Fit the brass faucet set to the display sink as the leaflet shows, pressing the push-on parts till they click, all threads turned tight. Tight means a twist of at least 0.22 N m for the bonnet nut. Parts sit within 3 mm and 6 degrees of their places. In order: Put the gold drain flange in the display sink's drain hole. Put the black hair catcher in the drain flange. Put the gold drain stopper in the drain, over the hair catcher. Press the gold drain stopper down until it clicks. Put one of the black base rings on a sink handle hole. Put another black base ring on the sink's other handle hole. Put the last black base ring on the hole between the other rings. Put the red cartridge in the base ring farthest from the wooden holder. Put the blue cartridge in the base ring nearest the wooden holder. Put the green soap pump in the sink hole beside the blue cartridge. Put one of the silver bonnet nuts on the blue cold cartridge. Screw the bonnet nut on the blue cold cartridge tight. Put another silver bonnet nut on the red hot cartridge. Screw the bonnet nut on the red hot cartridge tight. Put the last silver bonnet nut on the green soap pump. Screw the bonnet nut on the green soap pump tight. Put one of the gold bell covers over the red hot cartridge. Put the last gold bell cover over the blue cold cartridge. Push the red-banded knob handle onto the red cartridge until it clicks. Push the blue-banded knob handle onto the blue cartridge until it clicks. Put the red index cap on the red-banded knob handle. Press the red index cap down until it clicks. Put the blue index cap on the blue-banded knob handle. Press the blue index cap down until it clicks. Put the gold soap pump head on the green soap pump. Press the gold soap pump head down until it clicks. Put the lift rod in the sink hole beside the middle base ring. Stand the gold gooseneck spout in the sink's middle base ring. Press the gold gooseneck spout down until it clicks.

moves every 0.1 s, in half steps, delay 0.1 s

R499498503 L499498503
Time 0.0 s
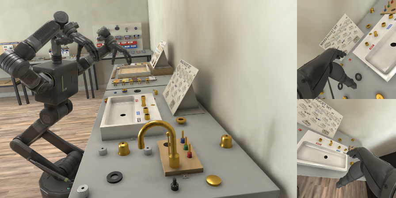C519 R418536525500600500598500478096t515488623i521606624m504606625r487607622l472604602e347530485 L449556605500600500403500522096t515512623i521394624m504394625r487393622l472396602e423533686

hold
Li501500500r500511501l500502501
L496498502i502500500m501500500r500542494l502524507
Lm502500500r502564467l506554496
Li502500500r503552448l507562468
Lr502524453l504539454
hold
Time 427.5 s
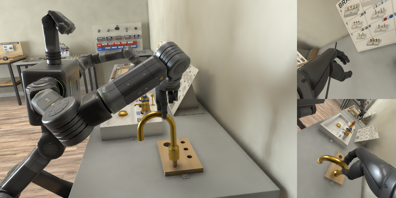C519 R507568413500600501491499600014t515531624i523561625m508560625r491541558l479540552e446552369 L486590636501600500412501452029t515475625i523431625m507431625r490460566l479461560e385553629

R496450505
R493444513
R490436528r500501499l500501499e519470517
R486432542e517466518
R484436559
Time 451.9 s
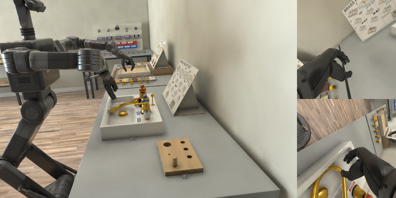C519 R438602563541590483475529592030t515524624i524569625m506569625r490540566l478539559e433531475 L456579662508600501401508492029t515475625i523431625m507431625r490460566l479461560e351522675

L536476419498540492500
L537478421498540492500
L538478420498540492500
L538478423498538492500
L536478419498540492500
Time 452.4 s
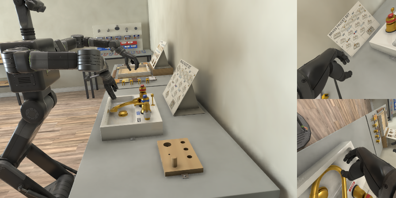C519 R438602564541590483475529592030t515524624i524569625m506569625r490540566l478539559e433531475 L466574641515599496405515528029t515475625i523431625m507431625r490460566l479461560e362520672

L537476421496540493500
L535476422496538493500
L537478421496538493500
L537478421496540493500e565510469
L538478423494540494500e567510464
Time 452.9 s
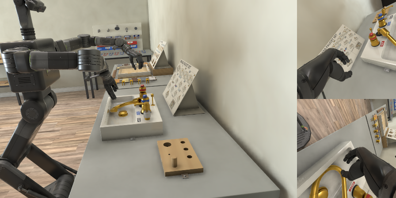C519 R438602564541590483475529592030t515524624i524569625m506569625r490540566l478539559e433531475 L476568621518598487422522558029t515475625i523431625m507431625r490460566l479461560e377520667

L538478423494540494500e570510457
L537480421494540494500
L538480420494540494500
L537486421494538497500
L538490423494538497500
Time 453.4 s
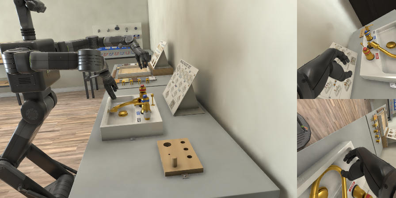C519 R438602563541590483475529592030t515524624i524569625m506569625r490540566l478539559e434531475 L487563600515596476448528581029t515475625i523431625m507431625r490460566l479461560e395523655

L533496432494534497500
L525502445495526496500
L514506467496516497500
L506508481497510499500
L501508490500506500500
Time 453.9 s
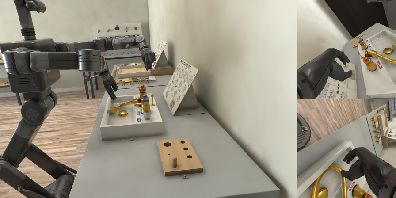C519 R438602563540590483475529592030t515524624i524569625m506569625r490540566l478539559e434531475 L494563584510594468472534590029t515475625i523431625m507431625r490460566l479461560e410528637

L500506496500504500500
hold
hold
hold
hold
hold
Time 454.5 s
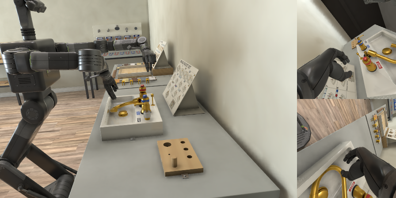C519 R438602564541590483475529592030t515524624i524569625m506569625r490540566l478539559e434531475 L495565583509594467475534591029t515475625i523431625m507431625r490460566l479461560e412530635

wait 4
L495498498
hold
L497498499
hold
hold
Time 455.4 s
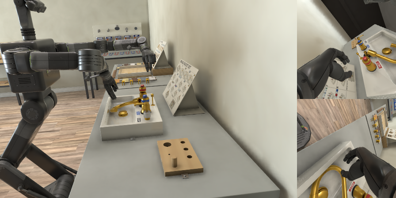C519 R438602564541590483475529592030t515524624i524569625m506569625r490540566l478539559e434531475 L495565584509594467475534591029t515475625i523431625m507431625r490460566l479461560e412530635

hold
R510510497498506505500
R523522496497512511500e500508509
R525524496497512511500
R519516497498510508500
R511510499498506505500
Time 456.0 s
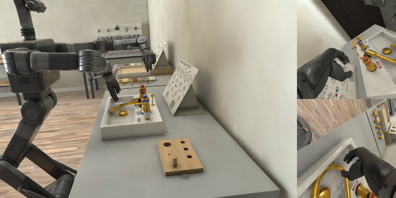C519 R442606563534592479479529593030t515524624i524569625m506569625r490540566l478539559e434532476 L495565584509594467475534591029t515475625i523431625m507431625r490460566l479461560e412530635

R506506499499504503500
R504510495 L496496497
R503516494
R505520493
R505518493
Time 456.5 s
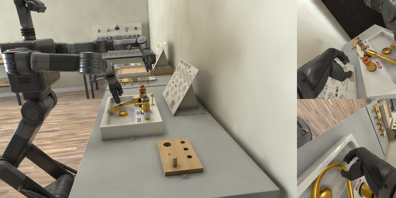C519 R444610562531592477481529594030t515524624i524569625m506569625r490540566l478539559e433534477 L494565584509594467475534591029t515475625i523431625m507431625r490460566l479461560e412530635

R503510494
hold
R499498498
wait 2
R499500498
R499502498
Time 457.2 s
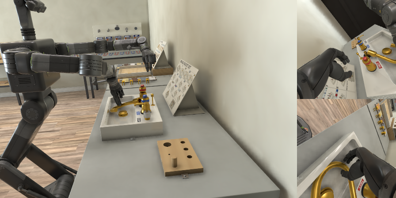C519 R445612562531592477481529594030t515524624i524569625m506569625r490540566l478539559e433536477 L495565584509594467475534591029t515475625i523431625m507431625r490460566l479461560e412530635

R500504496
R500506496
R500506496
R501506497
R501506497
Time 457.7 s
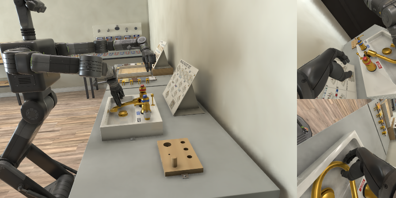C519 R446614561531592477481529594030t515524624i524569625m506569625r490540566l478539559e433537477 L495565584509594467475534591029t515475625i523431625m507431625r490460566l479461560e412530635

R501506497
R500504496
R500502496
R498498496
hold
Ri501501501
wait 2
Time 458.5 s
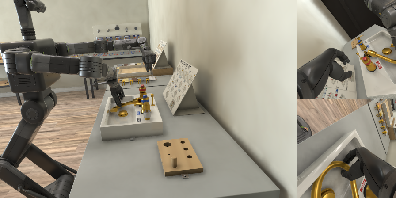C519 R446615561531592477481529594029t515524624i524569625m506569625r490540566l478539559e433538476 L495565584509594467475534591029t515475625i523431625m507431625r490460566l479461560e412530635

hold
hold
Ri500502500
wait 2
R500498496513502502500t500505499i500498500m500498499
R502498495523502504500t502519495i499491498m500491497r500500498l500500498
R503500494518502504500t504533488i498483495m499484494r500500497l501500497
R503502496t505537482i498480493m499481492
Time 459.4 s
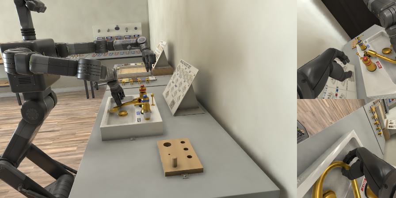C519 R446615561529595486482520596017t516533623i523565625m506565624r490540565l478539558e432540472 L495565584509594467475534591029t515475625i523431625m507431625r490460566l479461560e412530635

Rt499492502i501503501m500503502r500500502l500500502
Rt499490502r500500502l500500502
Rt500502500i499498500m500498500
Rt503530488i497485495m499485494r499500498l500500499
Rt507550471i496475489m499475487r500500497l500500497
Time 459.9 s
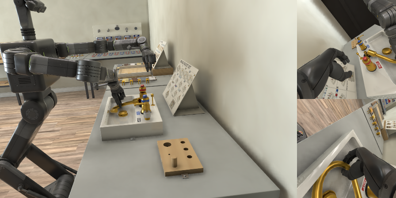C519 R447616561528595487482519597019t515531624i524564625m506565625r491540566l479539559e432541471 L495565584509594467475534591029t515475625i523431625m507431625r490460566l479461560e412530635

Rt508550466i496473487m499475486l501500497
R497496499i497473487r500500497
Rt509543470i498474487r500500497l501501498
Rt505530479i495476488m500492496r500501498l500501498
Rt505531479m500492497r500501498l500500498
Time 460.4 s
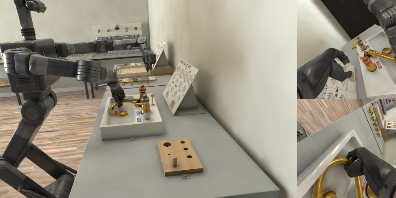C519 R447616561529595487482519596000t516550617i523556622m505546616r490541561l479540555e432541471 L495565584509594467475534591029t515475625i523431625m507431625r490460566l479461560e412530635

Rt505532478i496475487m500491496r500501497l500500498
Rt505533476i495474486m499489494l500501498
Rm499488493r499501497l500501498
Ri495473486
Rt505534476l500501499
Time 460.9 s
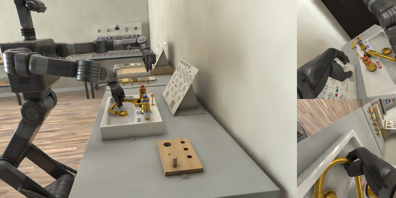C519 R447616561529595487482519597000t517550618i523555623m505545617r490543557l479541552e432541471 L495565584509594467475534591029t515475625i523431625m507431625r490460566l479461560e412530635

Rr500500499
R497494499i495473485m499489493
Ri495472485m499488492
hold
Ri494472484m499487491
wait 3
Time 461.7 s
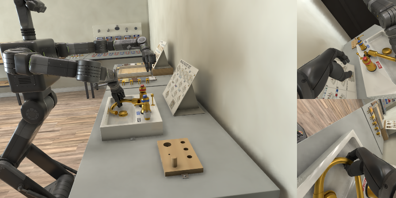C519 R447616561528595487482519597000t517550619i524555623m505544617r490543556l478542551e432541471 L495565584509594467475534591029t515475625i523431625m507431625r490460566l479461560e412530635

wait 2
R499494498501500497500
R497490499504502495500t505534477m499487491
R498486501507502492500
R498484501507504492500
R496484502507504492500
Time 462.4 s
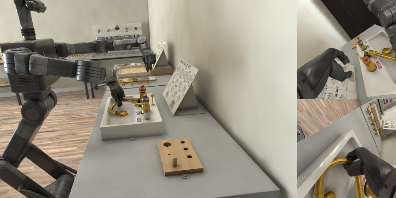C519 R447615561531594489484517597000t516550619i524555623m505544617r490543556l478542551e432541469 L495565584509594467475534591029t515475625i523431625m507431625r490460566l479461560e412530635

R496482502506504494500m499486489
R497482504506504494500
R499484503506506494500
R497484504506506494500
R496484502506506494500
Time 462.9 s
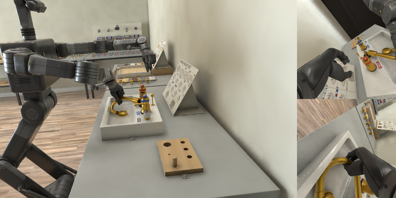C519 R447611562536593493489512599000t516550619i524554623m505544617r490543556l478542551e431542467 L495565584509594467475534591029t515475625i523431625m507431625r490460566l479461560e412530635

R496484502507506496500
R498484501507506496500t505533477
R498484501507506496500t505532478
R496484500507504496500m499486489
R496484500507506496500
